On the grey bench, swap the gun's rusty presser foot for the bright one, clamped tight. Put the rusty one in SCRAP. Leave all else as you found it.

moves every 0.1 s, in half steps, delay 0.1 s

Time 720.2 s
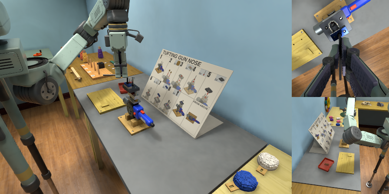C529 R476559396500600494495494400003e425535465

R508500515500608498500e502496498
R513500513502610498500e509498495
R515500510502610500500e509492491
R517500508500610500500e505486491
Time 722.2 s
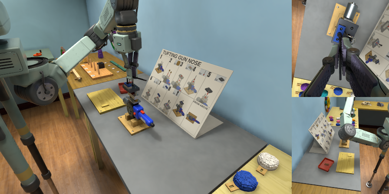C529 R485559393503600504561495579003e438536459

R502490504500478500500
R504494504500466500500
R503498506500446500500
R503498510500424500500
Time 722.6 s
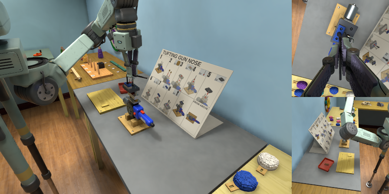C529 R485557394503600505550495586003e436533459

R500498516500406500500
R500500518500398500500e464464496
R496500518500394500500e476482499
R492500515500392500500e483494504
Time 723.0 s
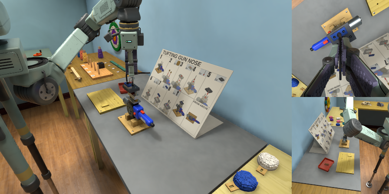C529 R485557397499600506488494599003e429525457

R490500515500392500500e483498506
R487498513500392500500e481498508
R483498508500394500500e485504510
R481500506500392500500e483506512
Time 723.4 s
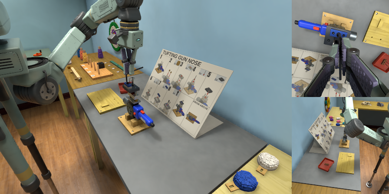C529 R483557400495600503420495560003e425524458

R481500504500392500500e479502510
R482498500500394500500e481504508
R480498496500392500500e483504508
R483500492500390502500e485504508
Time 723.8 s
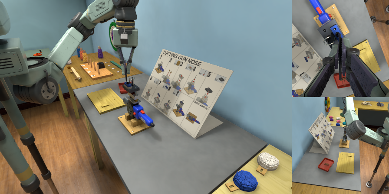C529 R479557401495600499401495485003e421524461

R485500490500392502500e491506509
R485500486500394500500e493508507
R488500485500392500500e490502503
R492498483500392500500e494500501
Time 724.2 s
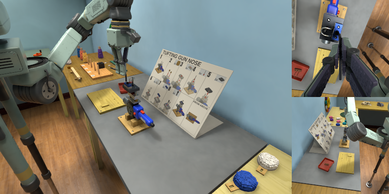C529 R476557398497600496442495419003e418525462

R496498481500396500500e504502500
R498500482500402500500e508502501
R501500488500424500500e506500499
R501500492500444500500e510504499
